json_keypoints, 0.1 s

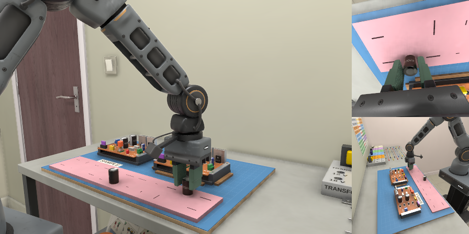R 412 -248 52, 0 0 -100, 16 99 0, 30. Base. Camera -141 -496 306, 88 44 -17, 44 -90 -1
{"arm": {"points": [411.9, -247.9, 172.4, 408.0, -272.6, 52.4, 415.8, -223.0, 52.4]}, "base": [0.0, 0.0, 0.000]}

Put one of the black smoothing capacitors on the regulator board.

{"arm": {"points": [411.9, -248.6, 168.9, 408.0, -273.0, 48.9, 415.5, -223.4, 49.0]}}
